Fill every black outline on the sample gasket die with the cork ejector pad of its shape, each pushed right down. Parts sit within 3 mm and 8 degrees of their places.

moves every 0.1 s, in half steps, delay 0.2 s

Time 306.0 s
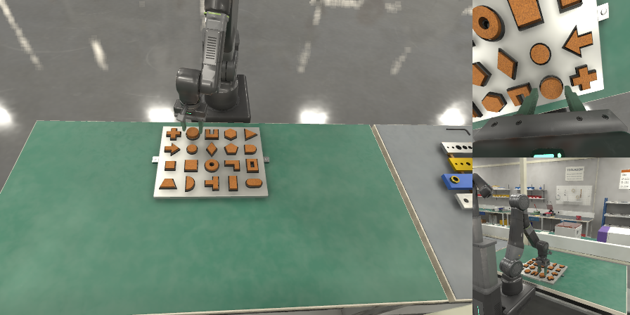C553 R474703427500600500401500515053e497562464

R500500500500500500473
hold
hold
hold
hold
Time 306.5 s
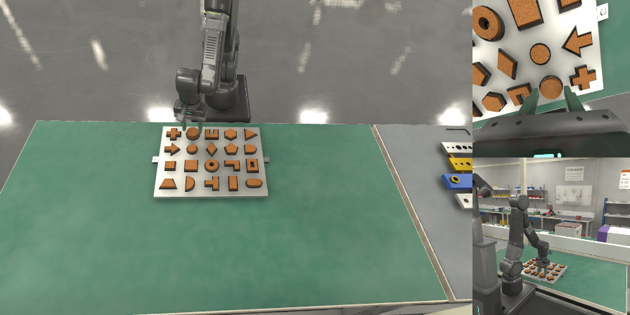C553 R474703427500600500401500515051e497562464

R501508502
R501516502
R500516500
R502514499
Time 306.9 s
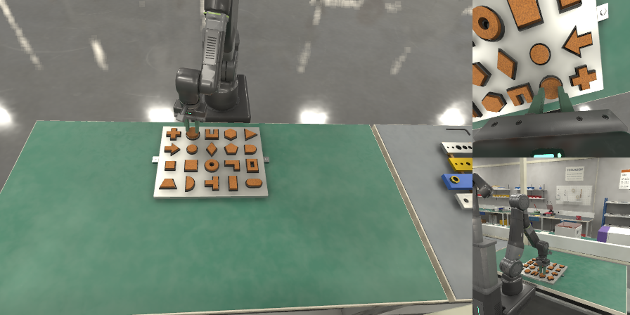C553 R474703427500600500401500515026e497562463

R502518499
R500522500
R500526500
R500528500
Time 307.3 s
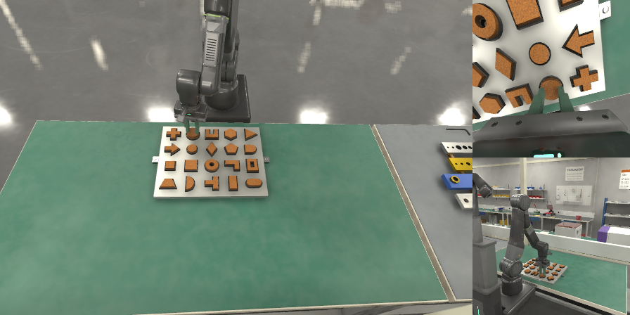C553 R474704427500600500401500515026e496563461

R500526500
hold
hold
R500514500
R502502499500502500540
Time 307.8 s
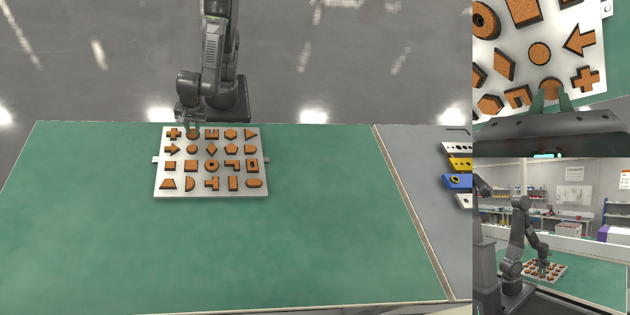C553 R474706427500600500401500515026e496563460

R507476497500502500540
R519444494500500500540
R535418491500500500540
R549410487500500500540
